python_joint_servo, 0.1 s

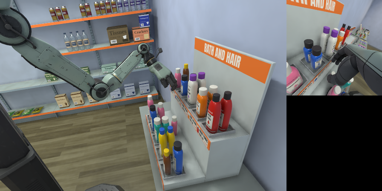R joints 12 28 91 -42 -103 92, 650 -265 326, 31 -15 -94, -40 -92 1, 50, tips 19 21 148, 30 91 150, 8 91 150, -13 48 79. Torso joints 840. Base. Camera -33 -722 748, 60 62 -50, 66 -74 -12
arm.servo_j([0.206, 0.490, 1.580, -0.736, -1.801, 1.611])
arm.gripper.move(0.050)
arm.move_thumb(0.019, 0.021, 0.148)
arm.move_index(0.030, 0.091, 0.150)
arm.move_middle(0.008, 0.091, 0.150)
arm.move_ring(-0.013, 0.048, 0.079)
torso.move(0.840)
base.move(0.000, 0.000, 0.000)

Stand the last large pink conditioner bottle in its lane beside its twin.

arm.servo_j([0.184, 0.328, 1.717, -0.704, -1.679, 1.628])
arm.move_thumb(0.020, 0.021, 0.148)
arm.move_index(0.031, 0.090, 0.150)
base.move(0.000, 0.000, -0.001)
